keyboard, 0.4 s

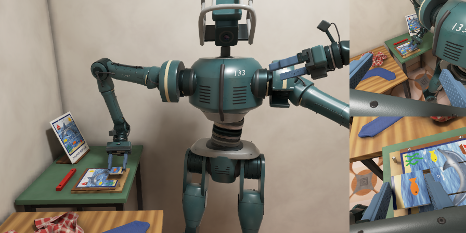R -273 545 1112, -1 64 -77, -100 0 1, 55. L 297 96 782, -82 32 46, 56 32 77, 110. Base. Camera 1425, -1 27 96, 100 3 0

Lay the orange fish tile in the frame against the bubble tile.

R> f12 s8 x9
